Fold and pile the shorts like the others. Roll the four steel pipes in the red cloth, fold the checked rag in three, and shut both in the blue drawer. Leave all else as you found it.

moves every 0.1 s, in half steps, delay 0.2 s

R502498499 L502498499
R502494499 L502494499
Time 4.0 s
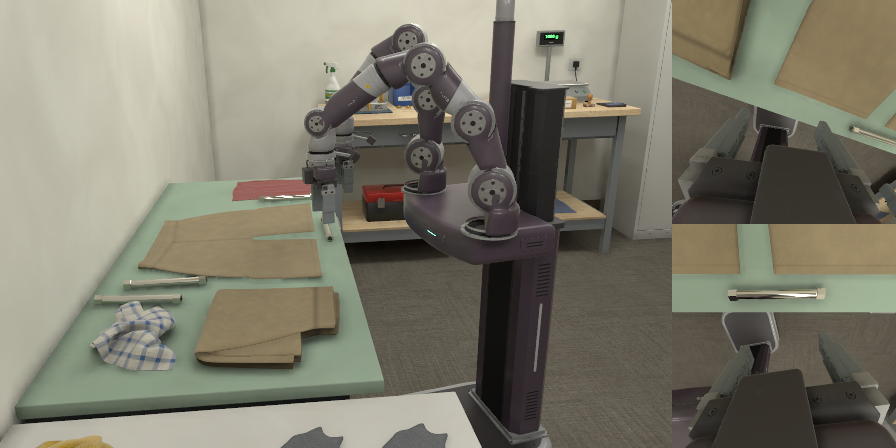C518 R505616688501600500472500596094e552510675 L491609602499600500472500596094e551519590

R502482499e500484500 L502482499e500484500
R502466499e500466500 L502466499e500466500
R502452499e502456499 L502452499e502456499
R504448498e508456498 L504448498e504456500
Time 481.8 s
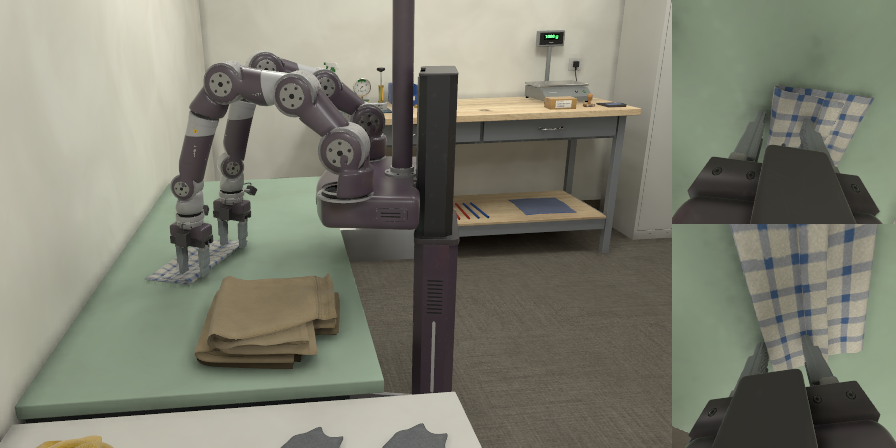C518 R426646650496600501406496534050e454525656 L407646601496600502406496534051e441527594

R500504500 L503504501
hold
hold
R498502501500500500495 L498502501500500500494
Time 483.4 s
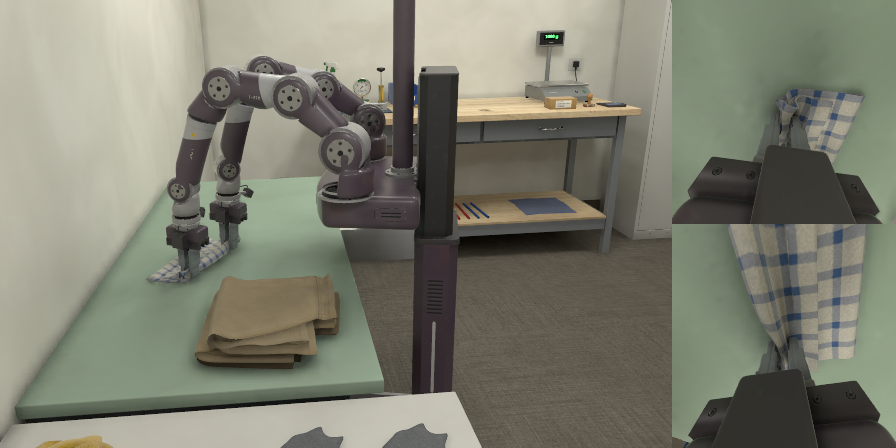C518 R423648651496600502406495534017e452527657 L404647602496600502406495534016e440529595

R496504502500500500497 L495504503500500500496
R496504505 L495504503
R496504505 L495504503
hold
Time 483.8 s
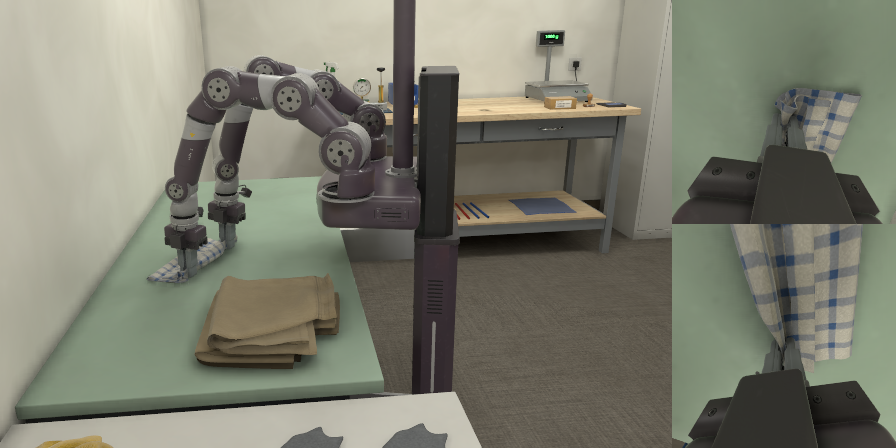C518 R421648651495600502406495534009e452527657 L403647603496600502406495534010e439530595

L498504501500500500495
hold
hold
hold
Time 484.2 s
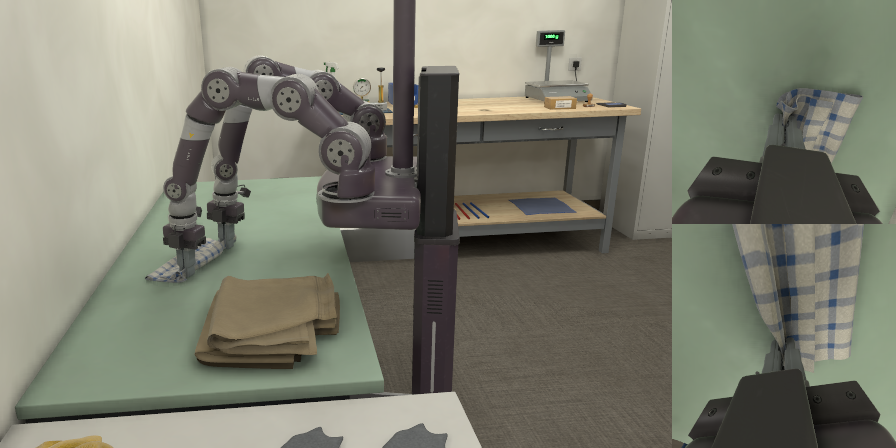C518 R421648651495600502406495534009e452528658 L402647603496600502406495534007e439530595

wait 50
R501500502499500498500 L501502502
R501498502 L501498502
R498494501499500498500 L500494500499502498500
R498486501499500498500 L500488500499502498490
R499480503499500498500 L498480501497500499500
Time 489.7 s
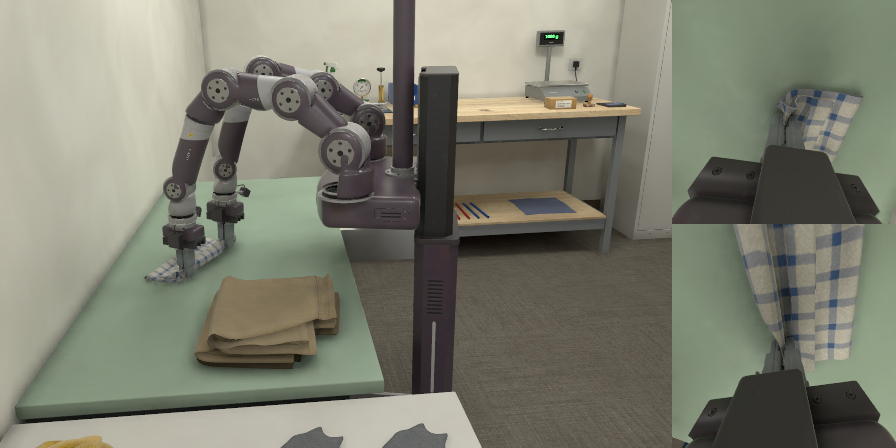C518 R420648652496600501406496534008e452527658 L402647603496600502406495534006e439530595

R501478502498500496500 L499476503497500499500
R499476503 L499476503498500496500
R498474501498500496500 L496474502
R498474501 L498474501499500498500
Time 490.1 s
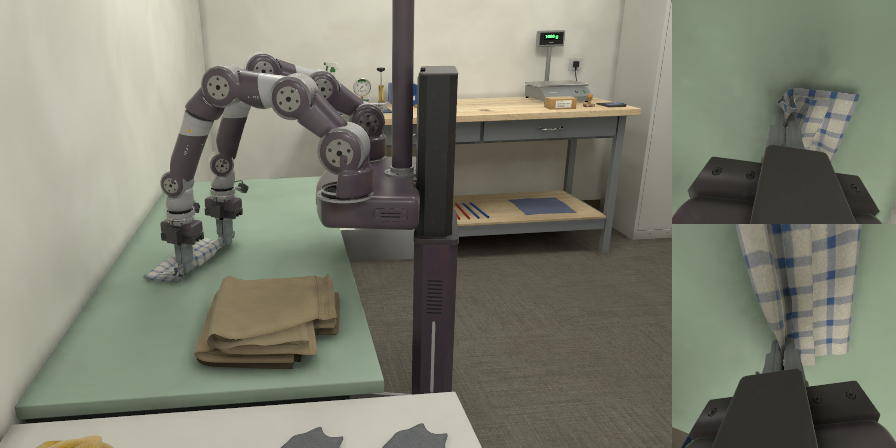C518 R420644652498600500406498534008e453525659 L401643603497600501406497534005e440528595

R498474501501500497500 L501474502499500498500
R501474502 L501474502499500498500
R501474502499500498500 L500474500
R501474502 L500474500
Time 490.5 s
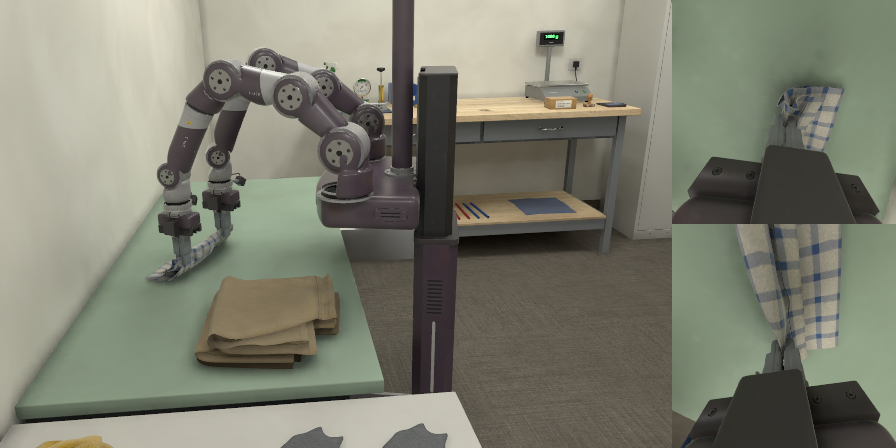C518 R419639652500600500406500534008e454522660 L401638603499600500406499534005e441525595

R503474501 L503474501
R504472500 L503472501
R504468500 L503468501
R504466498 L504466500
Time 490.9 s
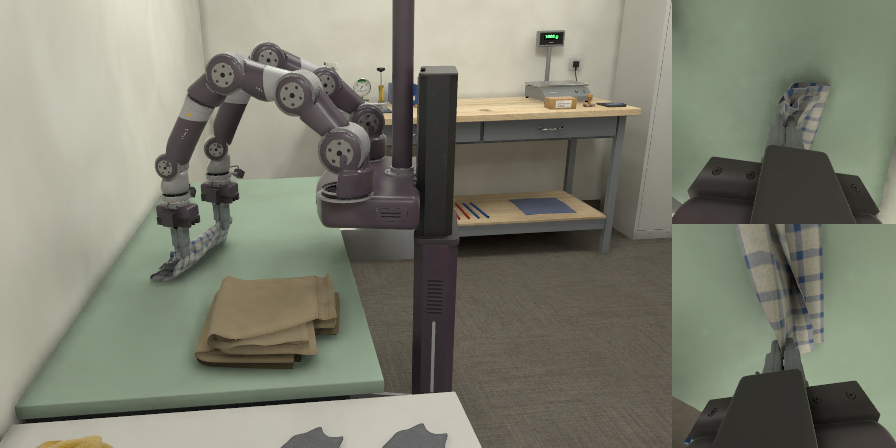C518 R419634652501600499406501534008e456518661 L401633604500600500406500534005e443521595

R504464498 L504464498
R504464500 L504466498
R504464500 L504466500
R504466500 L504466500
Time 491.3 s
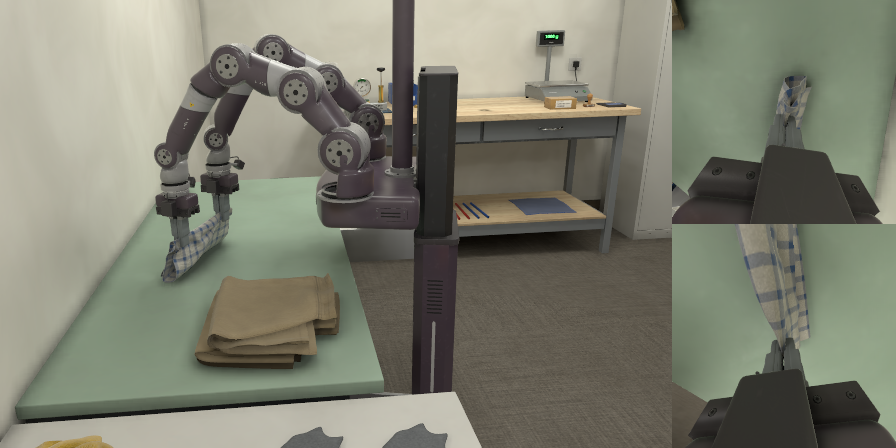C518 R419627652501600500406501534008e460513661 L401626603499600500406500534005e446517594

R506468499 L504468500
R506470499 L504470500
R504472500 L506474499
R504476500 L506476499
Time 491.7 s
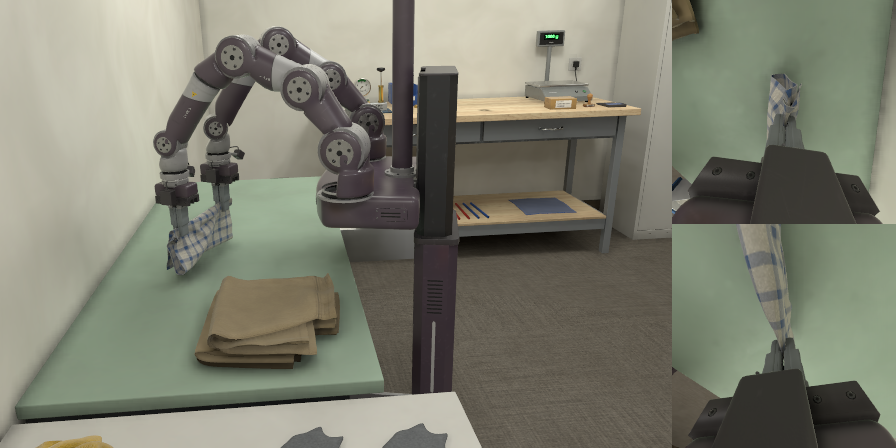C518 R420619652501600500406501534008e464509662 L402619603499600500406500534005e450512593

R503480501 L504480500
R503486501 L503486501
R503490501 L500490500
L500494500
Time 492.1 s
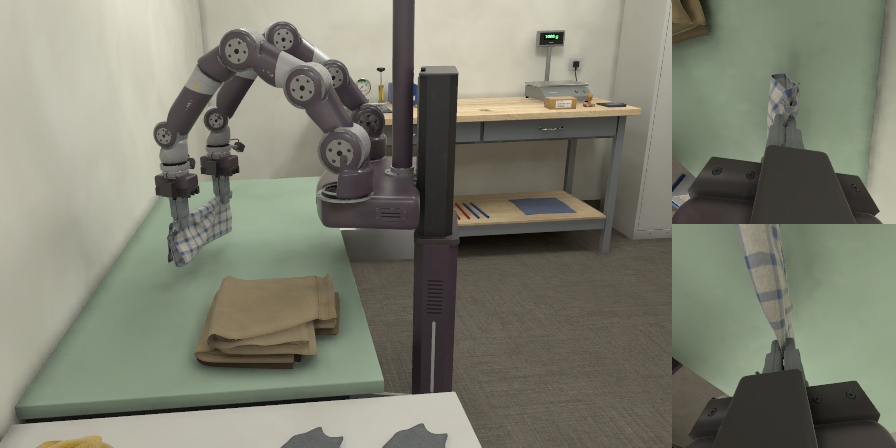C518 R421615652501600500406501534008e466506662 L403614603500600500406500534005e452509593

hold
hold
hold
hold
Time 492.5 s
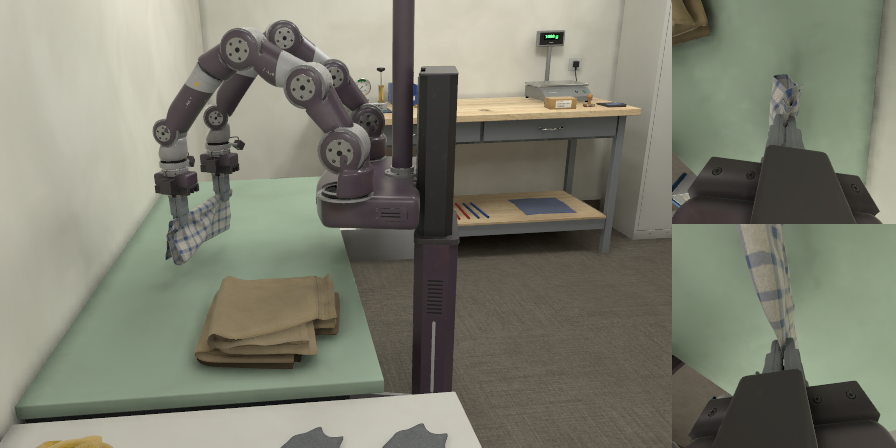C518 R421613652501600500406501534008e467505662 L402613603500600500406500534005e452509593

hold
hold
hold
B497498501
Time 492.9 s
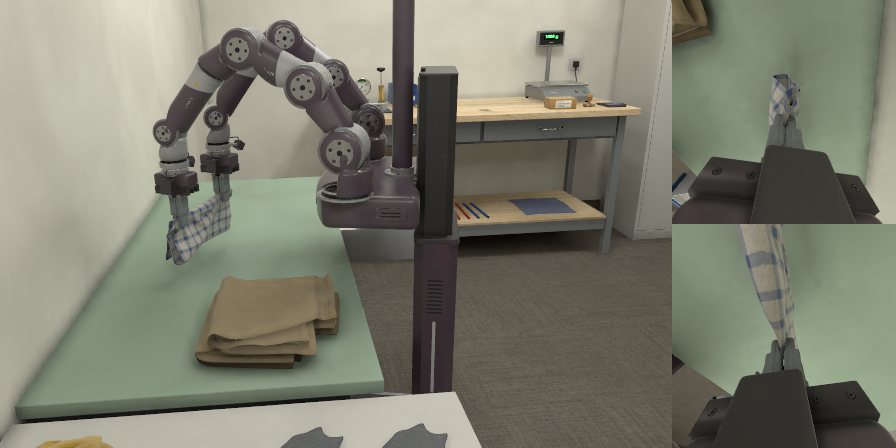C518 R421614652501600500406501534008e467505662 L402613603500600500406500534005e452509593

B491493503
B482486505
B472478507
B464472509
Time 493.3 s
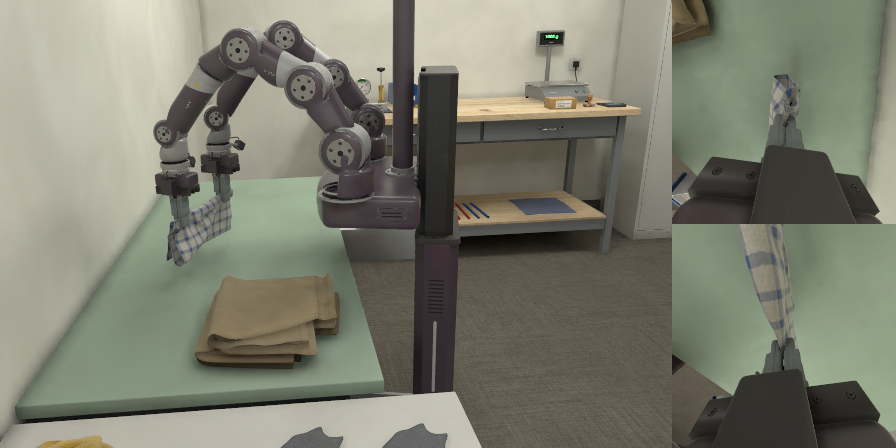C518 R422614652501600500406501534008e468505663 L403613603500600500406500534005e454509593

B458467511
B454463513
B450460514
B448459514
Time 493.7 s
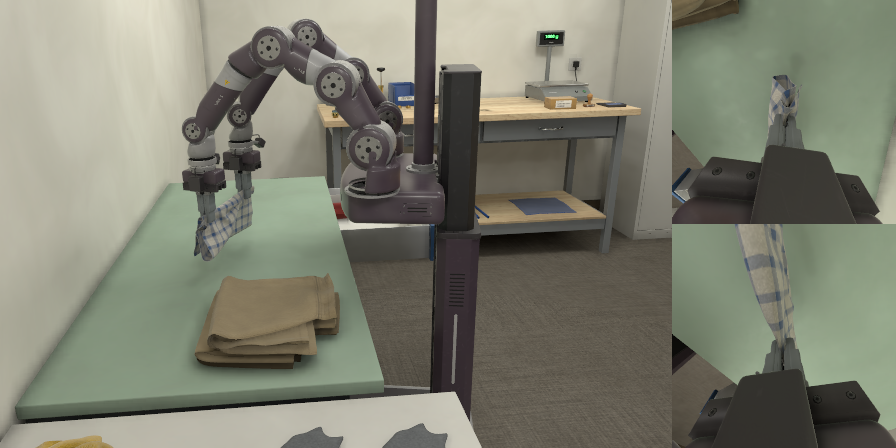C518 R438613659501600500405501531008e484505671 L421613609500600500405500532005e471508601

B448459513
B451460513
B455464512
B460469511
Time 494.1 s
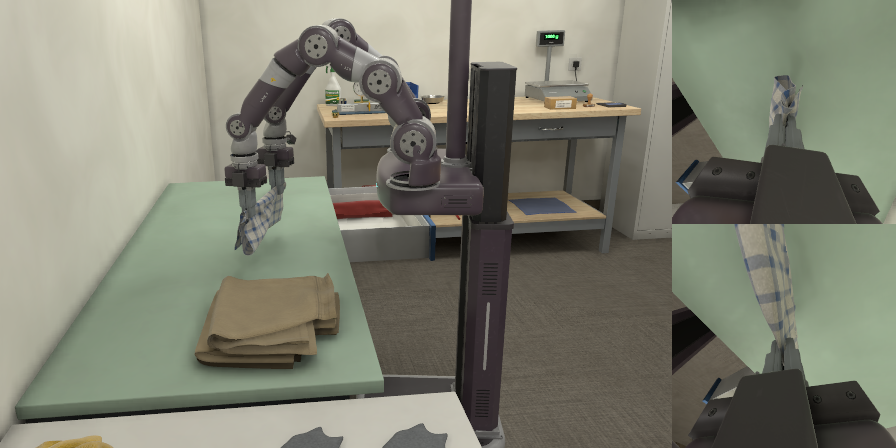C518 R460613669501600500404501527008e506505683 L446613619500600500404500528005e496509613

B466474509
B474479507
B483486505
B492493502
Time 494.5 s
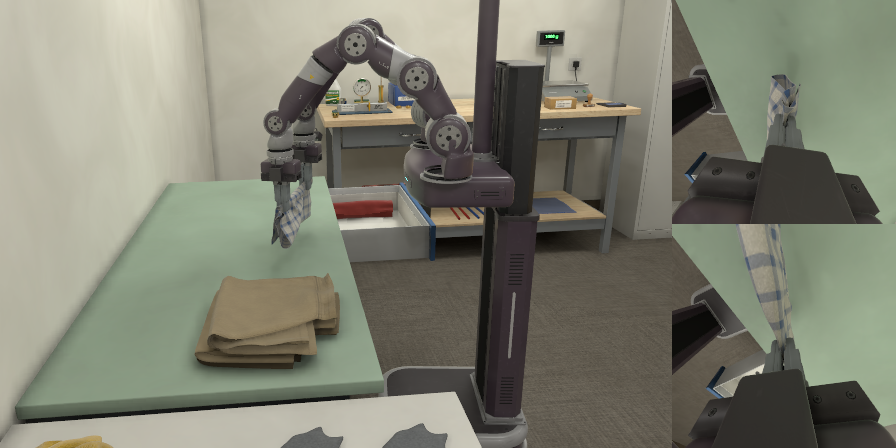C518 R479613679501600499403501524008e523506694 L466613628500600500403500525005e516509623

B497496501
B496491501
B493482503
B489473504
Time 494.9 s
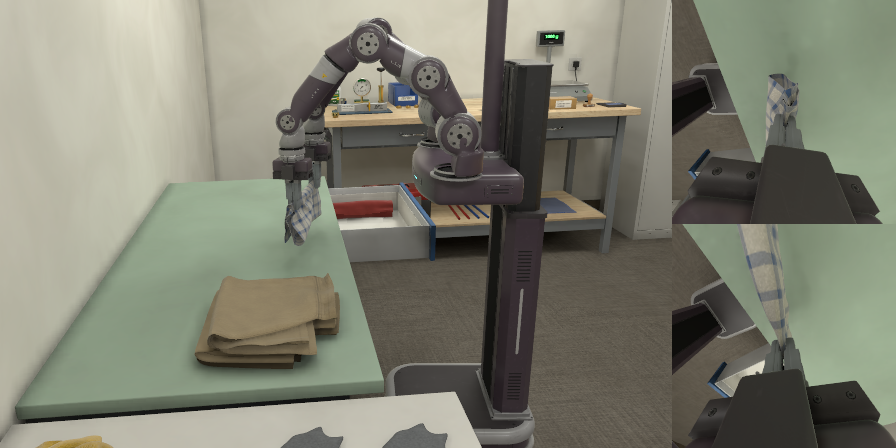C518 R483613681501600500403501523008e528505697 L471613631500600500403500524005e521509626

B486466505
B483459506
B481452507
B479447508
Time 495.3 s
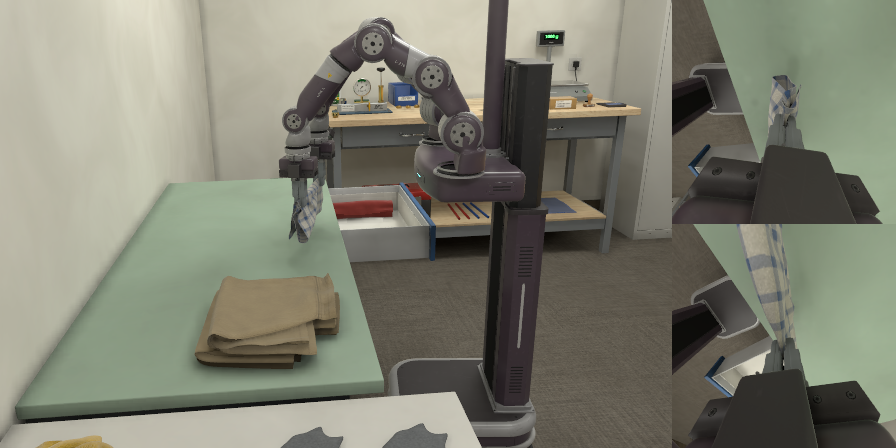C518 R488613690501600500403501522008e532505707 L476613640500600500403500523005e527509636

B478443509
B476439509
B474436509
B474435509
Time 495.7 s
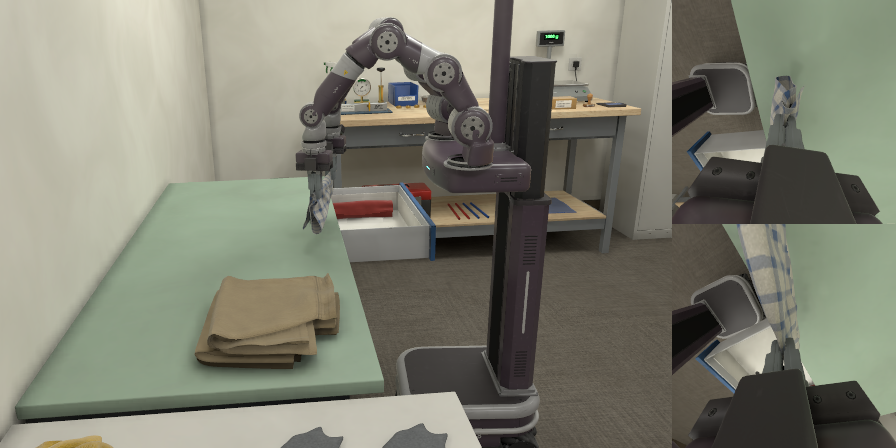C518 R497614710501600500402501520008e541505727 L486613659500600500402500520005e537509656

B474434510
B474436510
B475437510
B476439509
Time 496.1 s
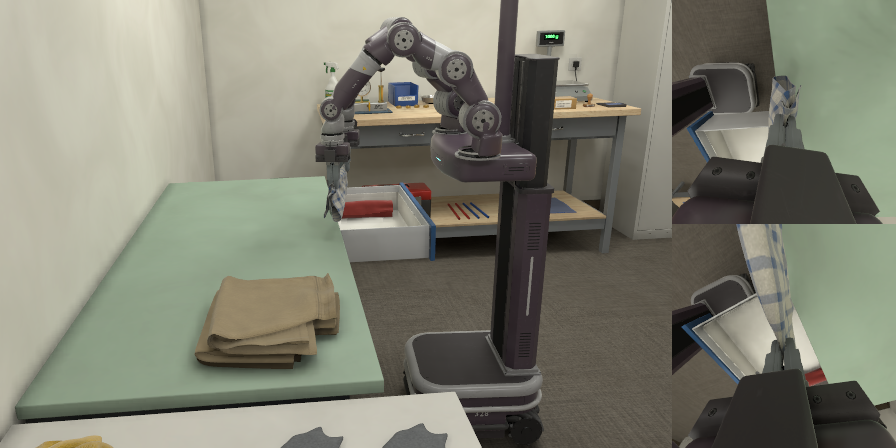C518 R508613735501600500401501517008e551505754 L498613684500600500402500518005e549509682

B478443508
B479449507
B481455507
B484462506
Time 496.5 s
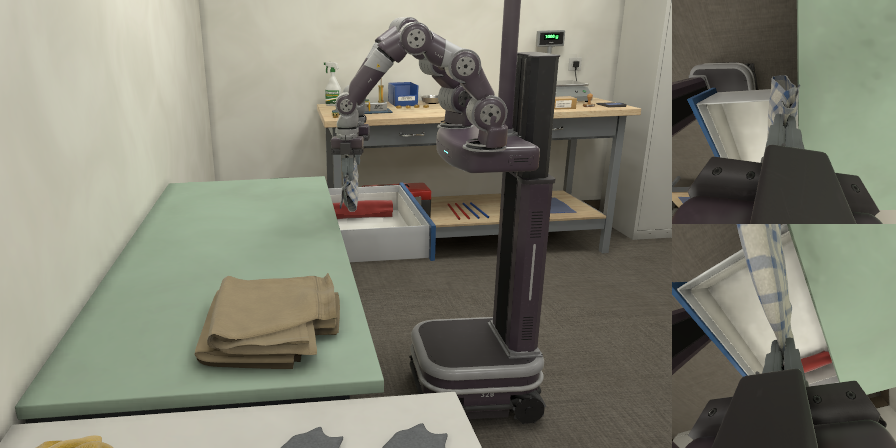C518 R517613759501600500401501515008e560505778 L509613707500600500401500515005e560509707

R502498495 B488468505
B491475504
B494484502
B497492501
